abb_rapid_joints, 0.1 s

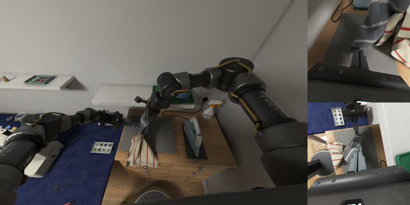R joints 93 14 -99 111 -61 -20 -82, 511 12 1156, 31 36 -88, 95 -14 28, 2. L joints 67 29 -110 59 -18 41 -148, 585 143 959, -1 -81 -59, -97 15 -19, 2. Torso joints 947. Base. Head -5 45. Camera 131 -7 1645, 70 -6 -71, -9 -100 0
T_ROB_R: MoveAbsJ [93.3,13.9,-99.3,110.6,-60.6,-20.4,-82.3], vmax, fine, tool0;
T_ROB_R: g_MoveTo 1.7;
T_ROB_L: MoveAbsJ [66.7,28.9,-110.2,59.0,-17.7,41.5,-148.0], vmax, fine, tool0;
T_ROB_L: g_MoveTo 2.0;
Set_torso [947.0];
Set_base [0.0,0.0,0.0];
Set_head [-5.0,45.1];

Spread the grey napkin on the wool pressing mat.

T_ROB_R: MoveAbsJ [93.3,13.9,-99.2,110.6,-60.7,-20.4,-82.3], vmax, fine, tool0;
T_ROB_R: g_MoveTo 2.8;
T_ROB_L: MoveAbsJ [68.3,31.3,-110.1,61.0,-17.2,41.7,-148.9], vmax, fine, tool0;
T_ROB_L: g_MoveTo 2.6;
Set_base [0.1,0.0,0.0];
